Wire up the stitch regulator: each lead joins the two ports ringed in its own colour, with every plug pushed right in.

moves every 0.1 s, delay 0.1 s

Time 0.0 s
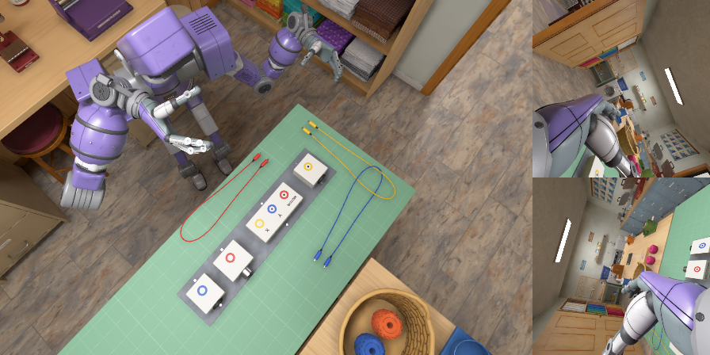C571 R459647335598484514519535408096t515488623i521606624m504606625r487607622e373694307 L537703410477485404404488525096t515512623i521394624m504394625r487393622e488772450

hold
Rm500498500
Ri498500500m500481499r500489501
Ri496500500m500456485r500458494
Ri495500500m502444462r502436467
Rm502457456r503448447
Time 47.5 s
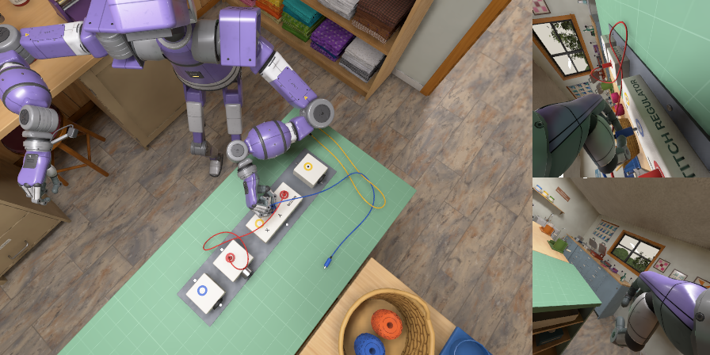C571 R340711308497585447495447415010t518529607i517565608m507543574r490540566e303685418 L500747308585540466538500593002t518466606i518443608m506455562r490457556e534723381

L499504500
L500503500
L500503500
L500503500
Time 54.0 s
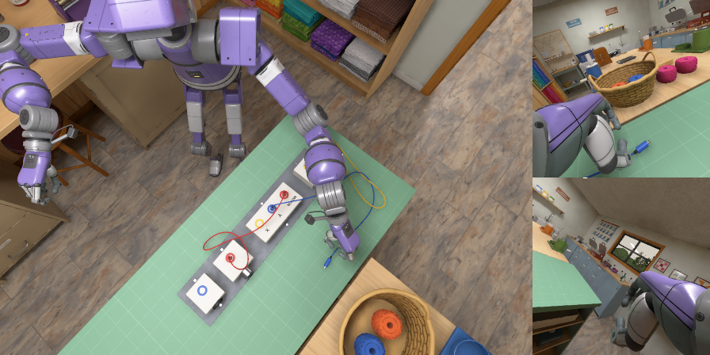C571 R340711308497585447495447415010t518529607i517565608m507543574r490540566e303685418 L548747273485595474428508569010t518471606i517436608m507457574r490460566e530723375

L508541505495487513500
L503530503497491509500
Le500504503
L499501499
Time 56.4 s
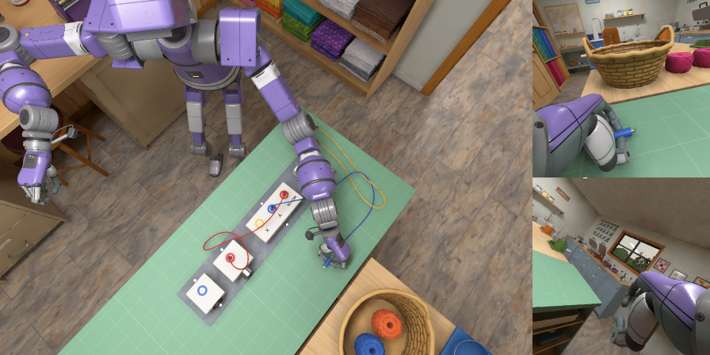C571 R340711308497585447495447415010t518529607i517565608m507543574r490540566e303685418 L544769266476590465418500557003t518467607i519442609m507456574r490460566e521730371

Lt501493496i501506495m500500497r500500497
Lt501491496i501507496m500500497
L500495500t501491496i502508497m500500497r500500497
L500487500m500500497r500500497
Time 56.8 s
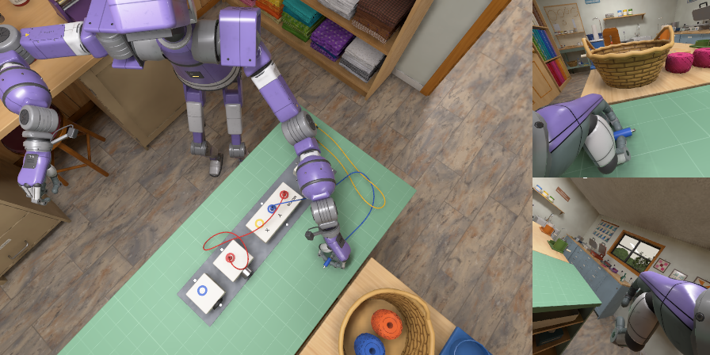C571 R340711308497585447495447415010t518529607i517565608m507543574r490540566e303685418 L544769266476590465418500557002t518466606i519443607m507456571r490460563e521730371

L498474500500503497500t501491496i502509496m500500497
L495464499501508491500m500500497r500500497
L492456498501512486500m500500497r500499497
L491454498501513484500
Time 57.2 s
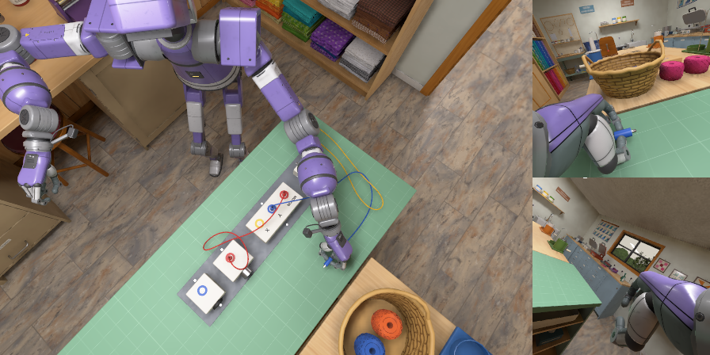C571 R340711308497585447495447415010t518529607i517565608m507543574r490540566e303685418 L543757266481593467422507563002t518466606i520443608m507456568r490459560e523728371

L488455498501512484500m500500497r500499498
L486456497501512484500e507483495
L480458496502513484500m500499497r500499498e504483492
L474463495502513485500
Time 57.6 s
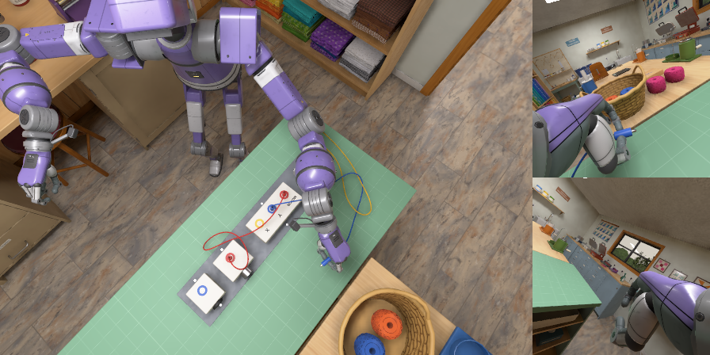C571 R340711308497585447495447415010t518529607i517565608m507543574r490540566e303685418 L539739265498595470438522575002t518466606i520443608m507456564r490458557e526723370

L466470493501513485500
L461475491501513484500
L458484491501513484500
L455491490501513484500
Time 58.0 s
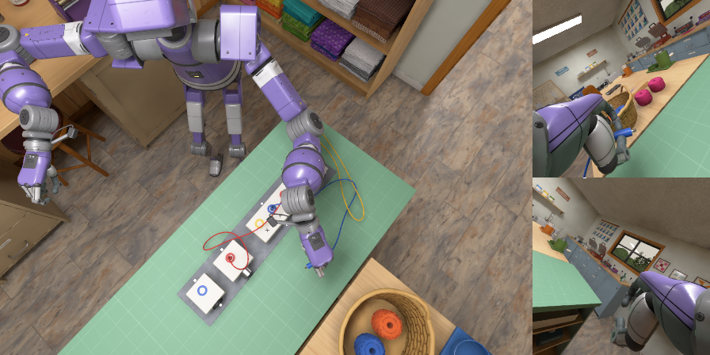C571 R340711308497585447495447415010t518529607i517565608m507543574r490540566e303685418 L525727262514595472459532585002t518466606i520443608m507455563r490458556e524718366

L453497490501513485500
L453498490501513485500
L455499491501513485500
L454500491501513484500
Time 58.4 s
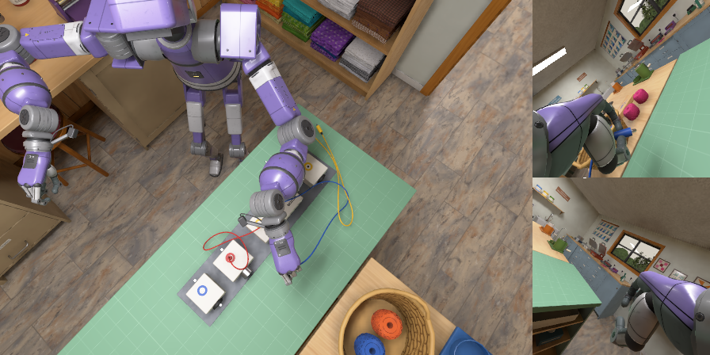C571 R340711308497585447495447415010t518529607i517565608m507543574r490540566e303685418 L507725258529590469483537591002t518466606i520443608m507455563r490458556e517718360

L453500491501513484500e481496487
L454500491501513485500e481494487
L454500490501513485500
L455500491501513485500
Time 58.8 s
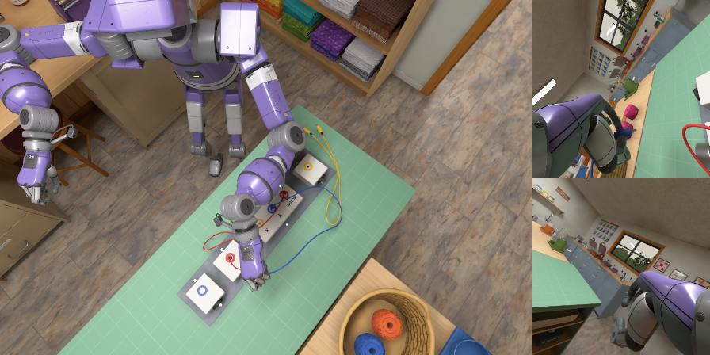C571 R340711308497585447495447415010t518529607i517565608m507543574r490540566e303685418 L489725253543583464508536593002t518466606i520443608m507455563r490458556e509717355

L453501491501513484500
L454500491501513484500
L454500491501513484500
L454502491501513484500
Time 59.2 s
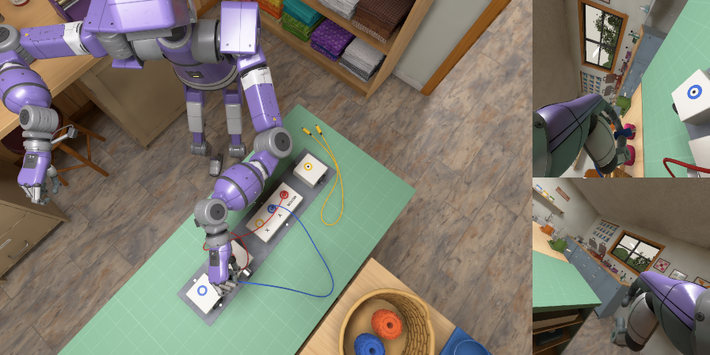C571 R340711308497585447495447415010t518529607i517565608m507543574r490540566e303685418 L470724249553572456533529590002t518466606i520443608m507455563r490458556e499715350

L455506491501513485500
L457513491501513485500
L461521492501513484500
L469531494501513484500e480502499
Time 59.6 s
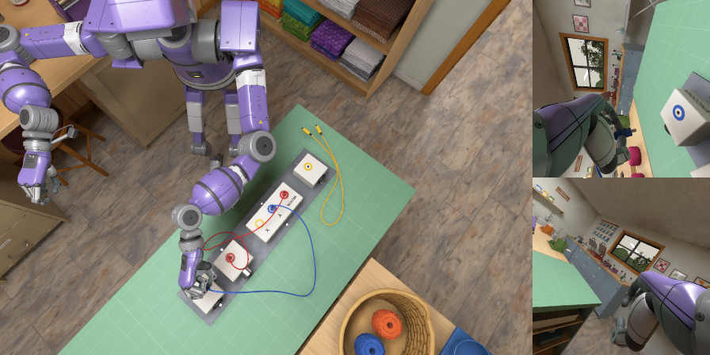C571 R340711308497585447495447415010t518529607i517565608m507543574r490540566e303685418 L452728245560560447554518582002t518466606i520443608m507455563r490458556e486712346

L478538496501513485500e487506501
L488544498501513485500t502491496r500499500e493511504
L494537499501510488500e496511504
L498519500500505494500e499506502
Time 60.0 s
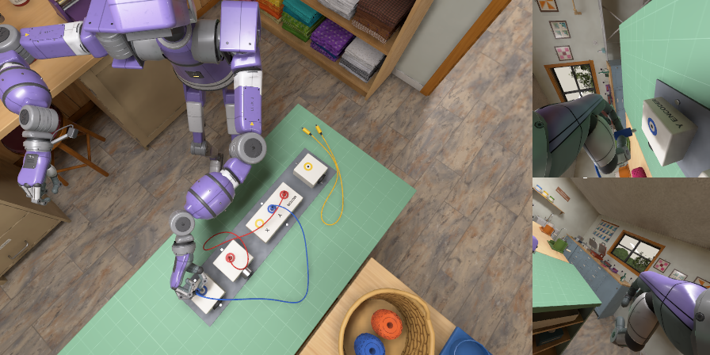C571 R340711308497585447495447415010t518529607i517565608m507543574r490540566e303685418 L444743243562548437570502571002t518466606i520443608m507455563r490457556e479714346

hold
hold
hold
hold
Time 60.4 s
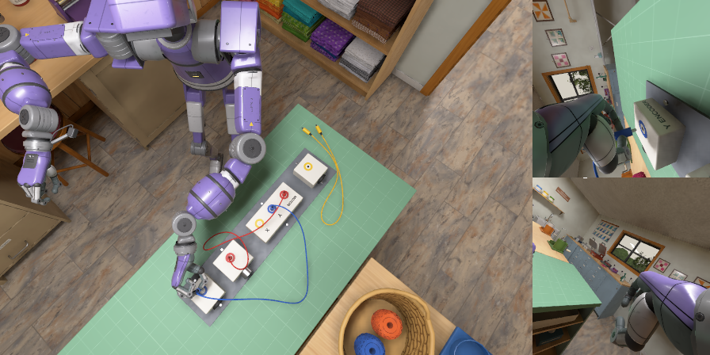C571 R340711308497585447495447415010t518529607i517565608m507543574r490540566e303685418 L444745243561546436572500569002t519466606i520443608m507455563r490457556e479716347

hold
hold
L502503498495500499500
L503506497491500498500
L503508498493500498500
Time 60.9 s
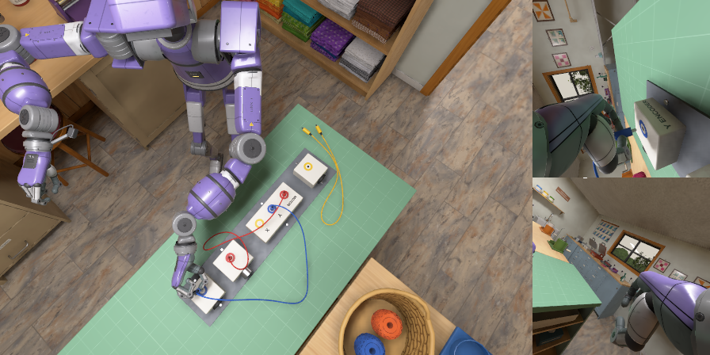C571 R340711308497585447495447415010t518529607i517565608m507543574r490540566e303685418 L444745242562544435572502569002t519466606i520443608m507455563r490457556e479716347

L500505500
L500504500
L500504500
L500504500
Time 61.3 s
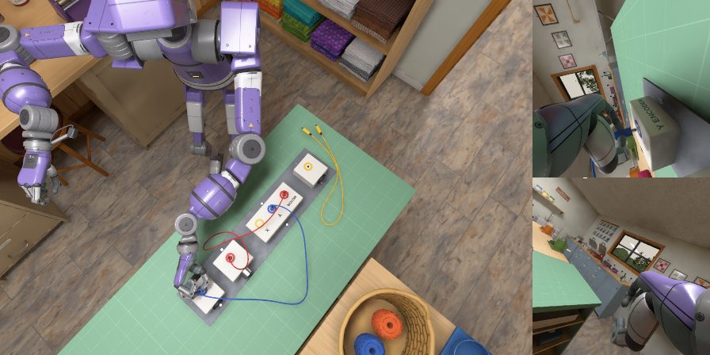C571 R340711308497585447495447415010t518529607i517565608m507543574r490540566e303685418 L444748242562539432572505569002t519466606i520443608m507455563r490457556e479719348

L499503500
L500503500
L500504500
hold
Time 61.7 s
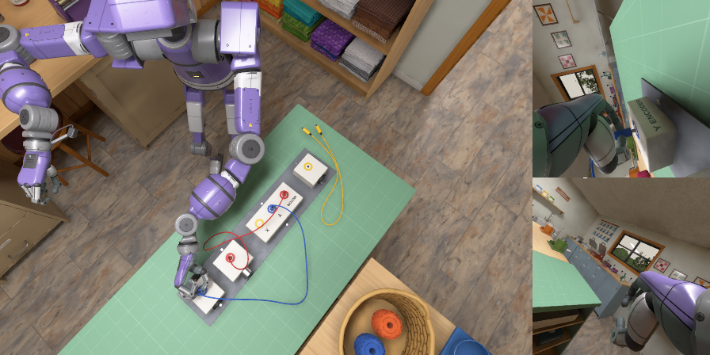C571 R340711308497585447495447415010t518529607i517565608m507543574r490540566e303685418 L444749242562539432572505569002t518466606i520443608m507455563r490457556e478719348

hold
hold
L501505500497500503500t503489495i501511494
L501508500494500506500t504482490i502517489m500500501r500501501
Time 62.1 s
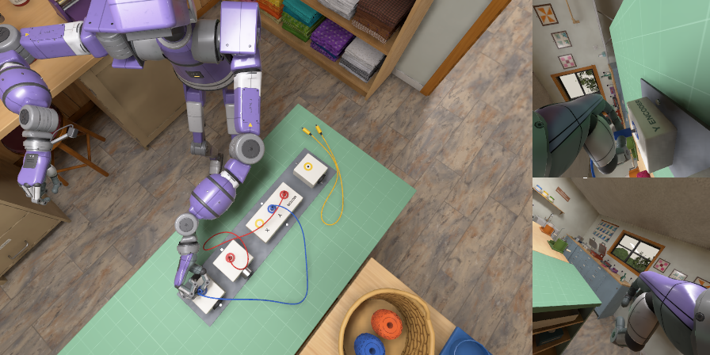C571 R340711308497585447495447415010t518529607i517565608m507543574r490540566e303685418 L444749242562539432572505569002t518466606i520443608m507455563r490457556e478719348

L502510500492500508500t505478486i503520485
L502511500493500508500t505477486i503521485
L500512500495500506500m500500499r500499499
L499514500i505520486
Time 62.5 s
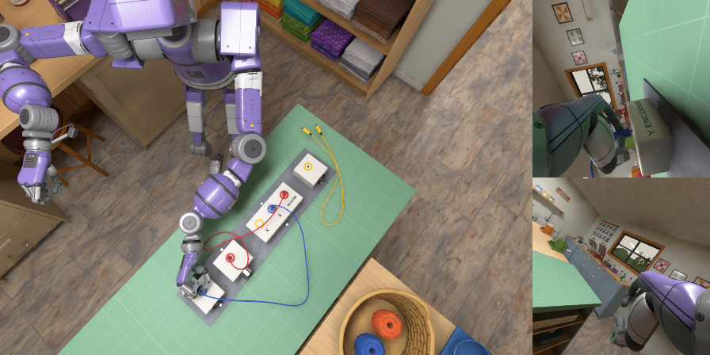C571 R341711308497585447495447415010t518529607i517565608m507543574r490540566e303685418 L445750242559538428571519568001t517466606i519444607m507455564r490458557e480723350

L500514499499500501500
L501514499
Lt506477486i505521486
hold
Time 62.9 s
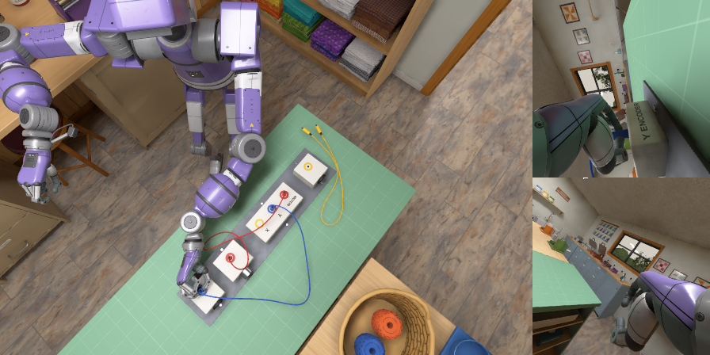C571 R340711308497585447495447415010t518529607i517565608m507543574r490540566e303685418 L444752242557537427571523567001t514465606i519443607m507455563r490456556e479724351

hold
hold
L501507498503500498500t507480488i505520487
L501503498507500496500t507484491i504517490m500499499
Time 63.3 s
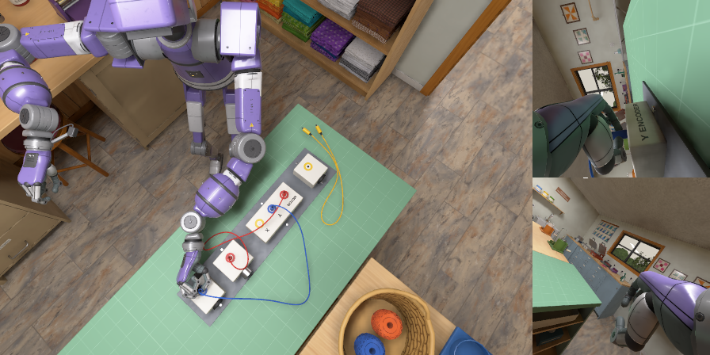C571 R340711308497585447495447415010t518529607i517565608m507543574r490540566e303685418 L444752242557537427571523567000t513465605i519443608m507455563r490456556e479724351

L501501499510500495500t506488494i503513493r500500499
L501500499511500494500t505492497i502509496
L501499498511500494500t503494497i501507497
L501499498510500494500t502496498i501505498
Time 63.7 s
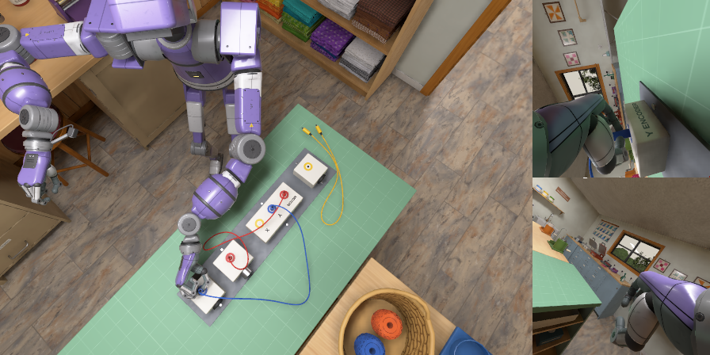C571 R340711308497585447495447415010t518529607i517565608m507543574r490540566e303685418 L444752242560543432572508569002t516466606i519443608m507454562r490456555e479721349

L501499499507500496500t501496498i501504498m500501501r500500501
Lt500497498m500501502r500501502
Li501503499m500501504r500501503
Lt500498499i500503499m500501504r500502504
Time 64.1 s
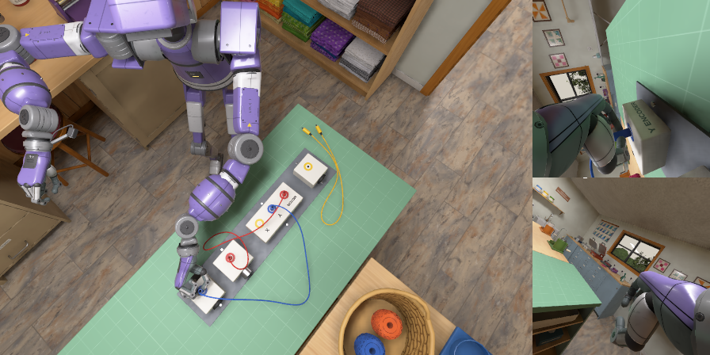C571 R340711308497585447495447415010t518529607i517565608m507543574r490540566e303685418 L444751242562546436572500569003t517466607i519443608m507455563r490457556e477718348

Li500503499r500501502
Lt500499500i500501500m500500499r500500499
L501501500501500500500t500500499i501500500m500499497r500499497
L500501500501500501500t500501500i500499500
